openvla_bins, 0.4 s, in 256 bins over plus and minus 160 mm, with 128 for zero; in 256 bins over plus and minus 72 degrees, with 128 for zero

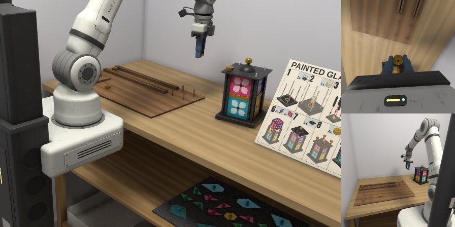R 113 -231 1631, -7 92 40, 39 -34 86, 26. Base. Camera 626, 6 -92 -39

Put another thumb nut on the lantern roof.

201 129 87 131 79 107 0 128 128 128
